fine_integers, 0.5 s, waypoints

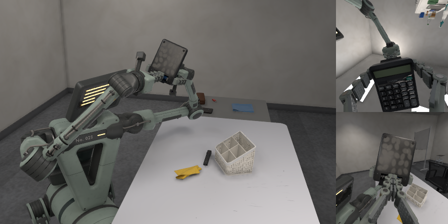R 379 164 454, -48 87 -11, 86 43 -28, 0. L 368 182 452, 51 -84 21, 85 44 -28, 103. Camera 1389 -509 789, -76 54 -36, 57 82 2
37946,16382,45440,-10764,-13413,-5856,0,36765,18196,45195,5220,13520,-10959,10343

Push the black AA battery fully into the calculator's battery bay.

37867,16290,45407,-10750,-13450,-5824,0,36848,17870,45191,5237,13520,-10957,9392
